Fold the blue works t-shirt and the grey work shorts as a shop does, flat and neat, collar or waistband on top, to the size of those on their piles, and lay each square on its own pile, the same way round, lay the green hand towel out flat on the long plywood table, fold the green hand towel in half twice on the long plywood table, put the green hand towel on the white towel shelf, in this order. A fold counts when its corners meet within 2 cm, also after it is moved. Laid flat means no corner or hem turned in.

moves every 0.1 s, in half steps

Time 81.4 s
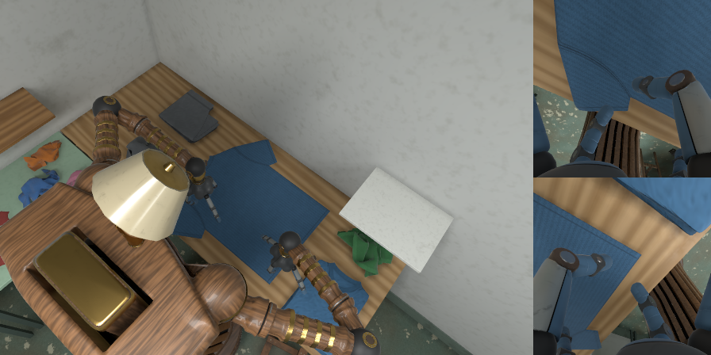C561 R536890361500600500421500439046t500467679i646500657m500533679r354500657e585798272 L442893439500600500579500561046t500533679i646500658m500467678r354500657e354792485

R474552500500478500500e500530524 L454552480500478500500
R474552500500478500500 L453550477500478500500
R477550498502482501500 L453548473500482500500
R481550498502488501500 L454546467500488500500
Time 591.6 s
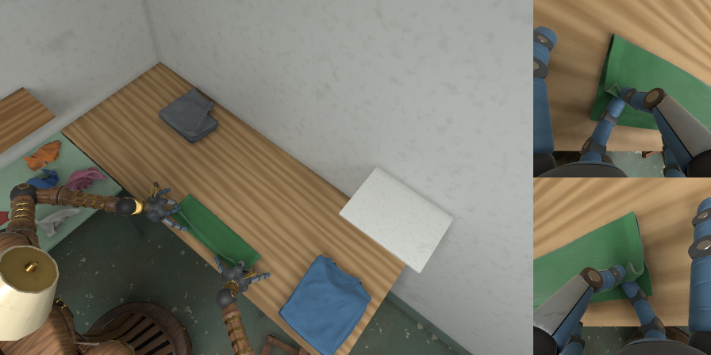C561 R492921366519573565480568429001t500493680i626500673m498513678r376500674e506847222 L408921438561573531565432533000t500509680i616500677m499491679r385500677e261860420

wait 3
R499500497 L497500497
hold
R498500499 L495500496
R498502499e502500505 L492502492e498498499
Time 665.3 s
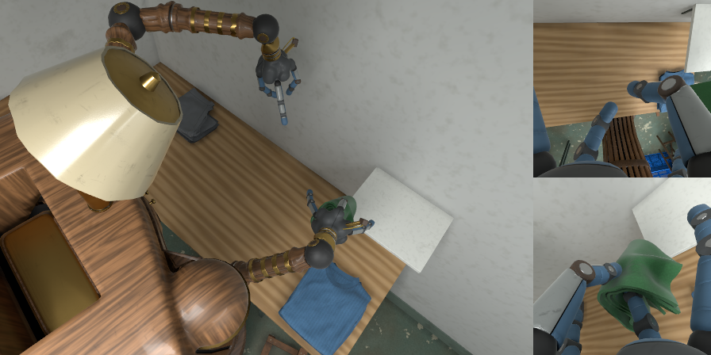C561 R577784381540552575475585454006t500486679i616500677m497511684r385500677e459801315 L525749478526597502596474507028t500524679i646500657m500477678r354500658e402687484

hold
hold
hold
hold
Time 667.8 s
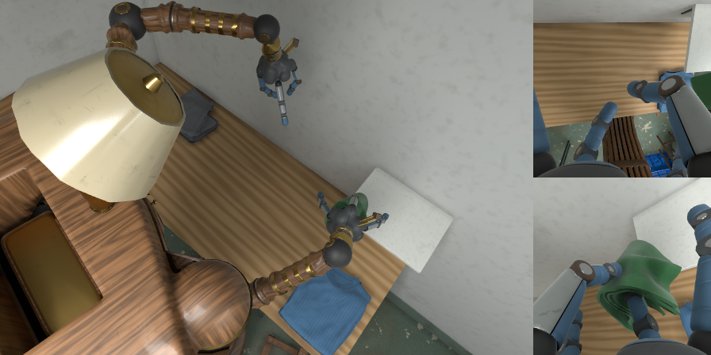C561 R588785384537551577489585449006t500486679i616500677m496511684r385500677e480807299 L525749478526597502596474506028t500524679i646500657m500477678r354500658e402687484

R504498500500498496500e505496518
R505500498
R501516492498498499500e515504470
R497530488496496500500e534512419
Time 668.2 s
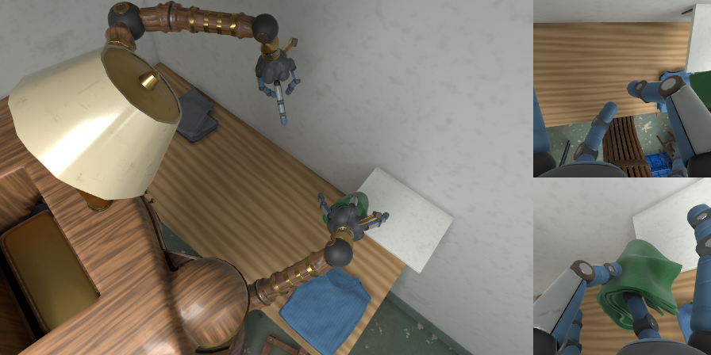C561 R588787384537552577491584447006t500486679i616500677m496511684r385500677e482807297 L524749478526596502596474507028t500524679i646500657m500477678r354500658e402687484

R502520486e551508398
R510500491501498498500e569500402
R518478504502496495500e589490408
R529472515502492490500
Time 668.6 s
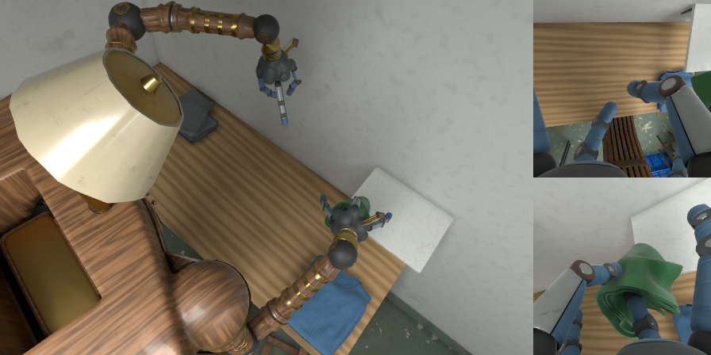C561 R592786385536552578495584447006t500486679i616500677m496511684r385500677e495808277 L525749477526597502596474506028t500524679i646500657m500477678r354500658e402687484

R541484516499488487500
R549498513497486486500
R549502513496486485500
R547502512496486485500
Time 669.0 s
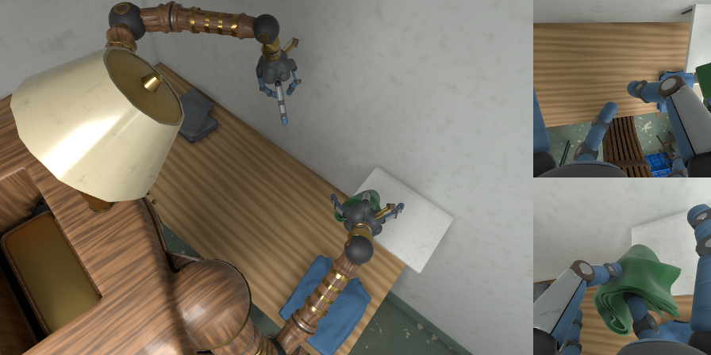C561 R602786389533551579509582444005t500486679i616500677m495511683r385500677e517801265 L525749478526597502596474507028t500524679i646500657m500477678r354500658e402687484

R545502513497486486500
R545502513497488486500
R545502513496488483500m505470482
R546504516496488483500
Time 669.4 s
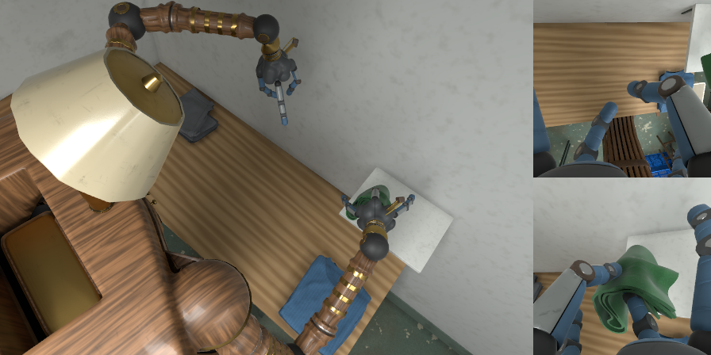C561 R613786393531550581524579443005t500486679i616500677m495511683r385500677e531795260 L525749478526597502596474507028t500524679i646500657m500477678r354500658e402687484

R545504517496488483500
R545504517496490483500
R546506516496490483500
R545506517496488483500
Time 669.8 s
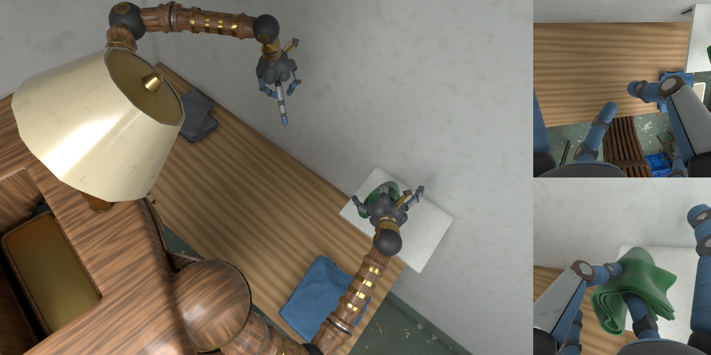C561 R623788398530549582538573443005t500486679i616500677m494511683r385500677e542788260 L525749478526597502596474506028t500524679i646500657m500477678r354500658e402687484

R544506519496488483500
R541506520496490483500
R541508520496490483500
R538506519497490486500
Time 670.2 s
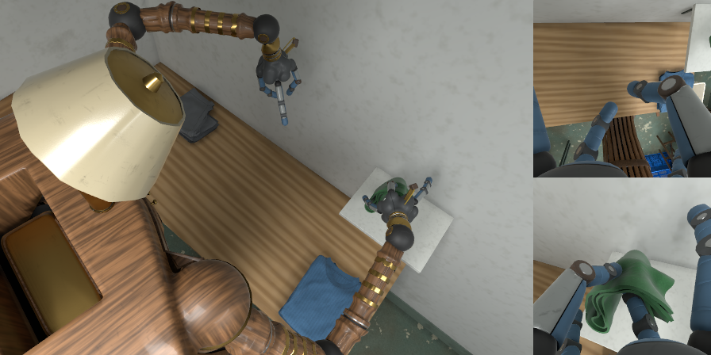C561 R633790404528547583551566445005t500486679i616500677m494511683r385500677e552780261 L525749478526597502596474507028t500524679i646500657m500477678r354500658e402687484

R529502515499492488500
R520502509500496491500
R509502504498498495500
R504498500
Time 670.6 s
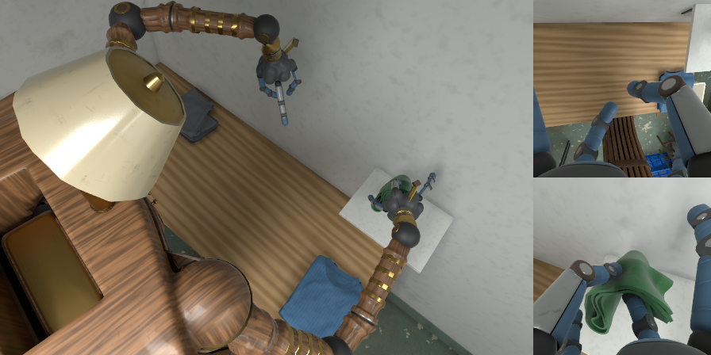C561 R637790406528547584557562446005t500486679i616500677m494511683r385500677e557776263 L525749478526597502596474507028t500524679i646500657m500477678r354500658e402687484

hold
hold
R496498498
hold
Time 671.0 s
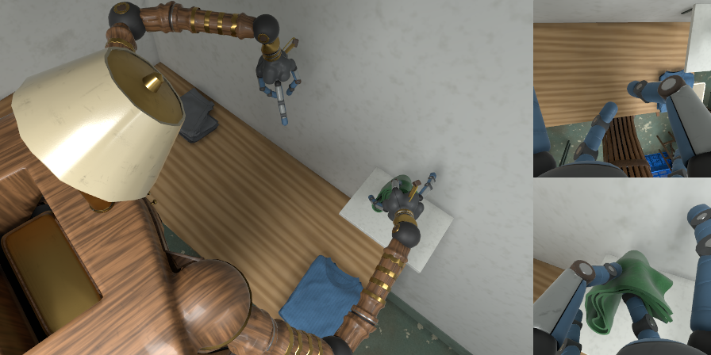C561 R637790406528547584556562446005t500486679i616500677m494511683r385500677e557776263 L525749478526597502596474507028t500524679i646500657m500477678r354500658e402687484

R496498498
R494498499
hold
hold
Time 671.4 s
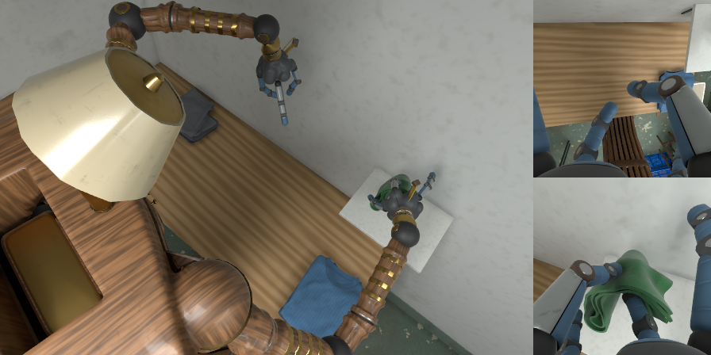C561 R637790407528547584556562446005t500486679i616500677m494511683r385500677e557776264 L525749478526597502596474506028t500524679i646500657m500477678r354500658e402687484

hold
hold
hold
hold
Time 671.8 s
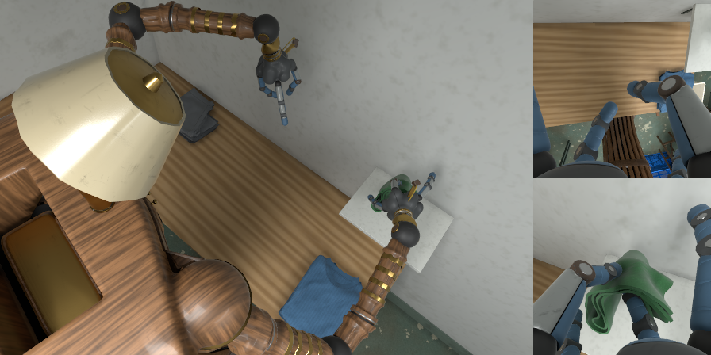C561 R637790407528547584556562446005t500486679i616500677m494511683r385500677e557776264 L525749478526597502596474506028t500524679i646500657m500477678r354500658e402687484

hold
hold
hold
hold
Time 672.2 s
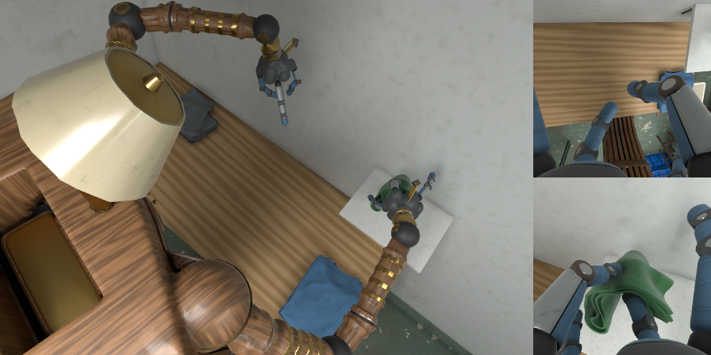C561 R637790407528547584556562446005t500486679i616500677m494511683r385500677e557776264 L525749478526597502596474507028t500524679i646500657m500477678r354500658e402687484

hold
hold
hold
hold
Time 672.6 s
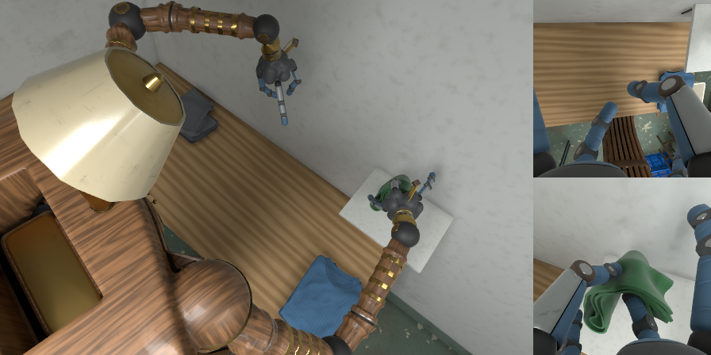C561 R637790407528547584556562446005t500486679i616500677m494511683r385500677e557776264 L525749478526597502596474506028t500524679i646500657m500477678r354500658e402687484

hold
hold
hold
hold
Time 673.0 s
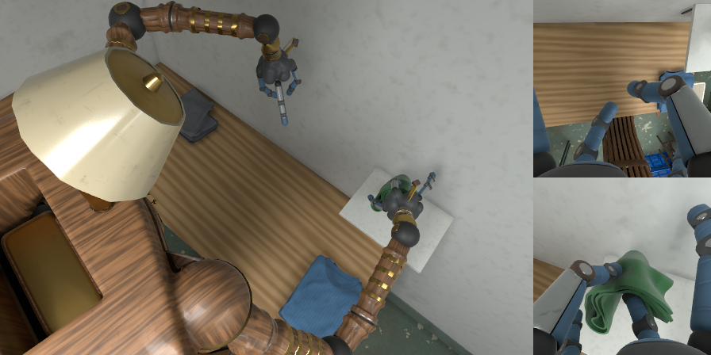C561 R637790407528547584556562446005t500486679i616500677m494511683r385500677e557776264 L525749478526597502596474506028t500524679i646500657m500477678r354500658e402687484

hold
hold
hold
hold
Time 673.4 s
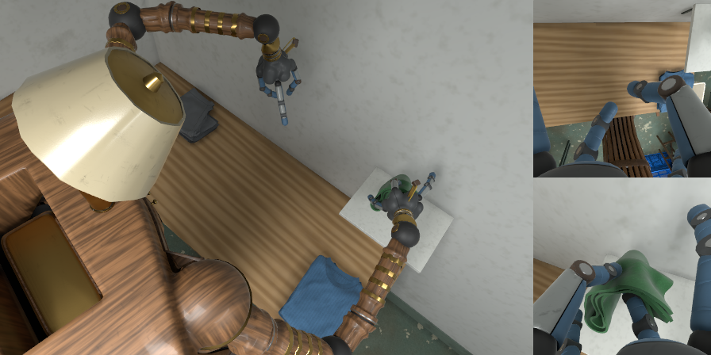C561 R637790407528547584556562446005t500486679i616500677m494511683r385500677e557776264 L525749478526597502596474506028t500524679i646500657m500477678r354500658e402687484

hold
hold
hold
R500500500
R502502501
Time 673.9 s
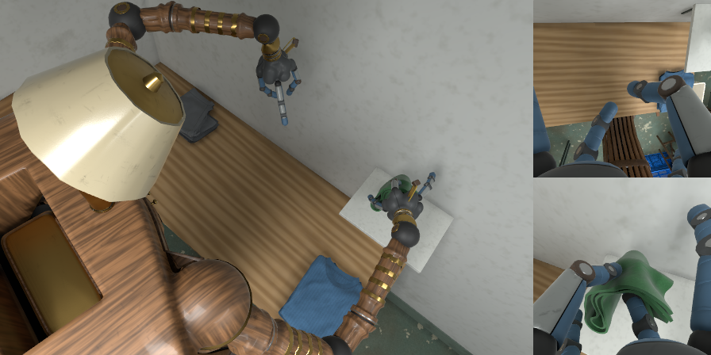C561 R637791407528547584556562446005t500486679i616500677m494511683r385500677e557776264 L525749478526597502596474506028t500524679i646500657m500477678r354500658e402687484

R505506504
R508512508
R512516512
R515518511
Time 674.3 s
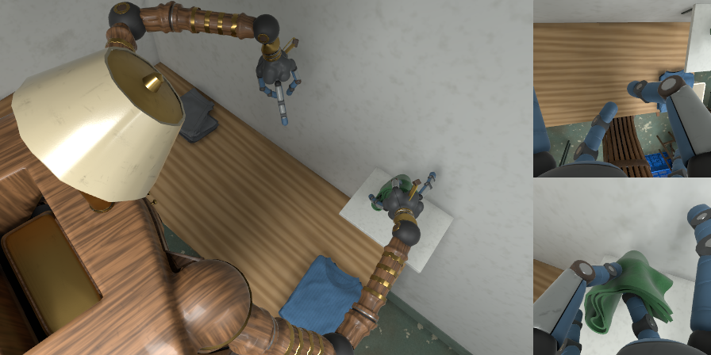C561 R639794409528547584556562446005t500486679i616500677m494511683r385500677e558775266 L525749478526597502596474506028t500524679i646500657m500477678r354500658e402687484

R513518506
R510516498
R515514491
R520514485
